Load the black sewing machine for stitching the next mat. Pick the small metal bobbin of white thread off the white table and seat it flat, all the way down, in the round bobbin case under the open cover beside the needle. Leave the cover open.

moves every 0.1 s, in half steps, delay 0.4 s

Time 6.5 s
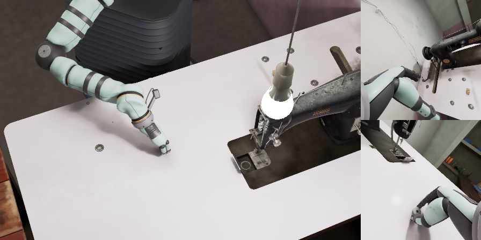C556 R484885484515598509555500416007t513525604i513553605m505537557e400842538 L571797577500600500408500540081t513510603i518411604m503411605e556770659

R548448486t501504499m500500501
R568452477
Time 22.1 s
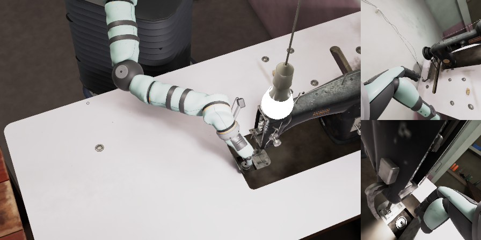C556 R543872467517598511554500416000t518537568i515539604m505537563e458839518 L571797576500600500408500540081t513510603i518411604m503411605e556770659

R461472503
R468480503
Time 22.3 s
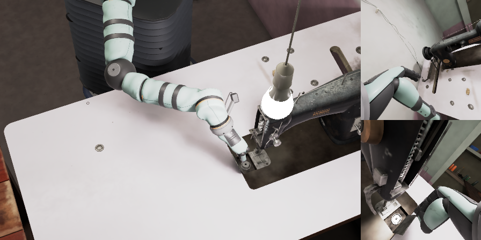C556 R536865467518598511554500416000t518537568i515539604m505537563e450835516 L571797576500600500408500540081t513510603i518411604m503411605e556770659

R475484501
R485488502
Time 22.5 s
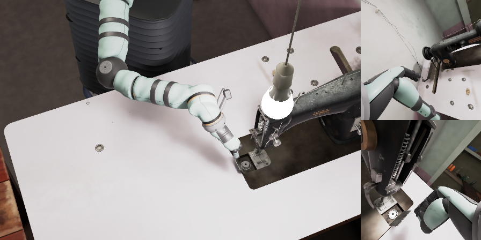C556 R533862467518598511554500416000t518537568i515539604m505537563e448833516 L571797576500600500408500540081t513510603i518411604m503411605e556770659

hold
hold
